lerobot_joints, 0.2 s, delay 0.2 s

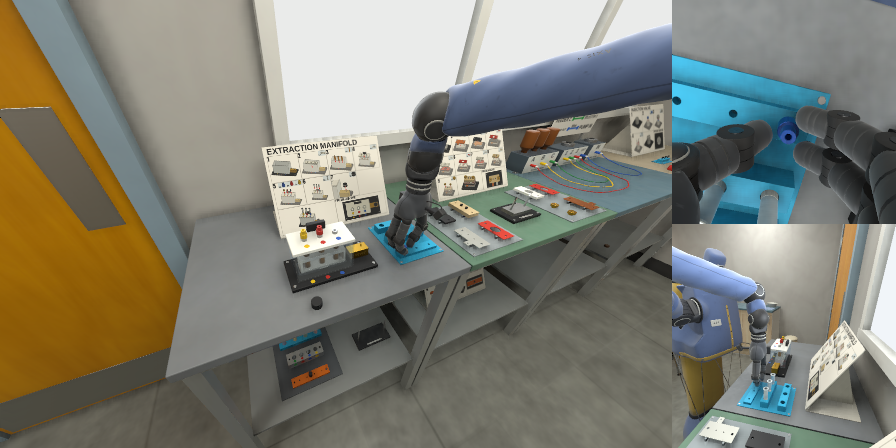R joints 131 39 -126 120 -69 23 44, 661 -225 943, -1 0 -100, -52 86 0, 17, tips 0 -21 177, 15 18 178, -15 19 178. Torso joints 542. Base. Head -1 34. Camera 144 -8 1376, 82 -2 -57, -2 -100 0
{"j1.pos": 130.8, "j2.pos": 39.4, "j3.pos": -125.7, "j4.pos": 119.7, "j5.pos": -68.6, "j6.pos": 22.8, "j7.pos": 43.7, "grip.pos": 11, "thumb_x.pos": 0.0, "thumb_y.pos": -20.8, "thumb_z.pos": 177.0, "index_x.pos": 15.2, "index_y.pos": 18.4, "index_z.pos": 177.9, "middle_x.pos": -15.2, "middle_y.pos": 18.8, "middle_z.pos": 177.8, "t1.pos": 542.1, "forward.pos": 0.0, "left.pos": 0.0, "turn_left.pos": 0.0, "pan.pos": -1.3, "tilt.pos": 34.3}

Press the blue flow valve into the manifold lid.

{"j1.pos": 130.0, "j2.pos": 39.5, "j3.pos": -125.7, "j4.pos": 119.8, "j5.pos": -68.3, "j6.pos": 21.9, "j7.pos": 43.8, "grip.pos": 11, "thumb_x.pos": 0.0, "thumb_y.pos": -20.7, "thumb_z.pos": 177.0, "index_x.pos": 15.2, "index_y.pos": 18.8, "index_z.pos": 178.1, "middle_x.pos": -15.2, "middle_y.pos": 19.3, "middle_z.pos": 177.9, "t1.pos": 542.1, "forward.pos": 0.0, "left.pos": 0.1, "turn_left.pos": 0.0, "pan.pos": -1.2, "tilt.pos": 34.3}
